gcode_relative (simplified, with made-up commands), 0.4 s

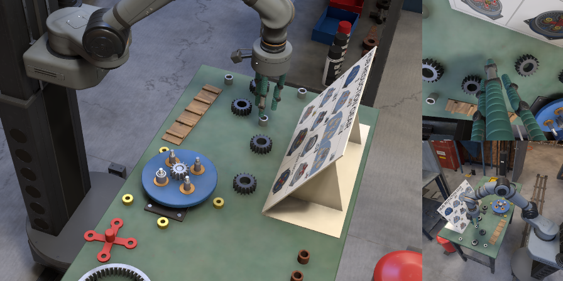R 600 54 68, -1 0 -100, 86 -51 0, 38. Base. Camera 854 -1175 1135, -22 68 -70, 94 34 3

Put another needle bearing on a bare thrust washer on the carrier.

G91 G1 X1.5 Y3.6 Z-1.4 A-0.1 B0.0 C0.4 S37.7
